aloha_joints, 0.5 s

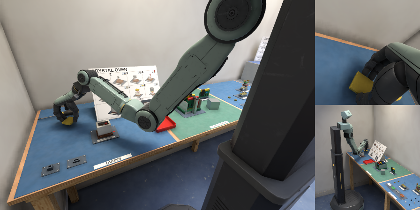R joints -36 25 88 14 -76 -20, 570 439 47, 3 4 -100, 54 84 5, 42, tips 20 23 149, 31 84 149, 9 83 150, -13 49 70. Torso joints 657. Base. Camera -196 345 483, 77 -43 -46, -46 -89 6
[-0.631, 0.443, 1.542, 0.236, -1.331, -0.354, 0.36, 0.020, 0.023, 0.149, 0.031, 0.084, 0.149, 0.009, 0.083, 0.150, -0.013, 0.049, 0.070, 0.657, 0.000, 0.000, 0.000]

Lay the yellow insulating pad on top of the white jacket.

[-0.682, 0.142, 1.996, 0.011, -1.194, 0.004, 0.23, 0.020, 0.032, 0.147, 0.030, 0.081, 0.149, 0.008, 0.078, 0.148, -0.013, 0.052, 0.068, 0.657, 0.000, 0.000, 0.000]
